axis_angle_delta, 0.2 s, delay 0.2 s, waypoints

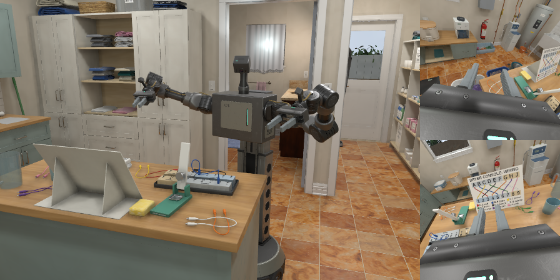R 626 -299 370, 88 33 -34, 35 -94 0, 22. L 707 527 373, 91 -23 -34, -24 -97 -1, 50. Base. Camera 1802 1034 631, -78 -57 -25, -59 81 0

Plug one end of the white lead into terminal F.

right position: -0.1 0.0 0.1; rotation: -0.95 -0.25 0.18 0.4
left position: 0.0 0.0 0.1; rotation: -0.06 -0.22 0.97 0.1
base: 0.0 0.0 -13.6
